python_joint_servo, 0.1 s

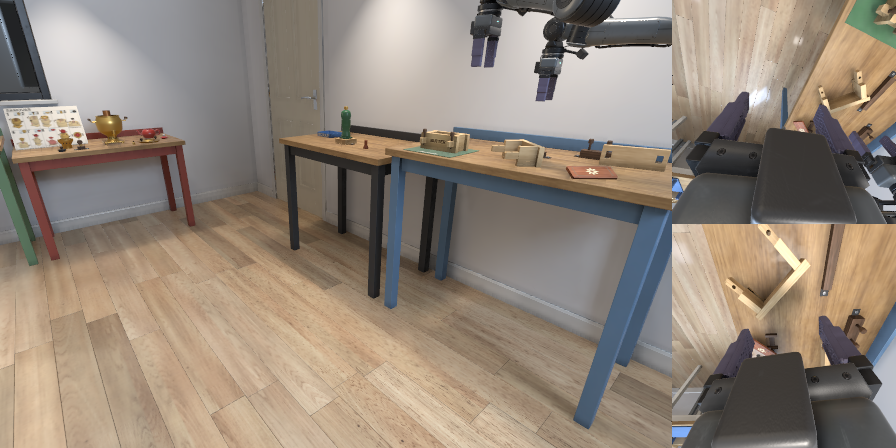R joints -14 -4 14 115 -2 -100 -12, 338 -317 1089, 0 0 -100, 0 -100 0, 94. L joints 23 -8 -40 88 23 -112 19, 462 -33 1194, 0 0 -100, 0 -100 0, 94. Torso joints 757. Base. Camera 20 1154 1148, 61 -70 -37, -75 -66 -1
right.servo_j([-0.246, -0.068, 0.241, 2.004, -0.032, -1.750, -0.218])
right.gripper.move(0.094)
left.servo_j([0.396, -0.148, -0.702, 1.537, 0.394, -1.961, 0.336])
left.gripper.move(0.094)
torso.move(0.757)
base.move(0.000, 0.000, 0.000)

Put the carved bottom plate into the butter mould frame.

right.servo_j([-0.248, -0.068, 0.243, 2.006, -0.033, -1.750, -0.220])
left.servo_j([0.396, -0.148, -0.704, 1.537, 0.394, -1.961, 0.337])
base.move(0.029, 0.044, 0.043)
